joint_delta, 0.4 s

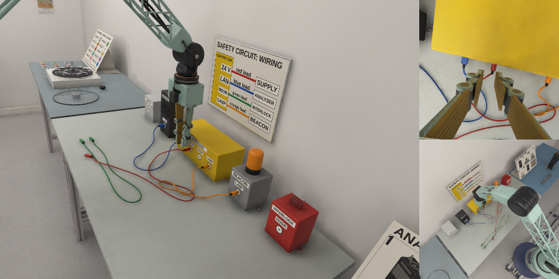R joints 28 41 92 0 47 -3, 769 -392 100, 0 0 -100, -43 -90 0, 26. Torso joints 49. Base. Camera -106 -872 626, 82 34 -46, 43 -90 11

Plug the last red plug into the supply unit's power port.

R482465571506463340500 B500500500
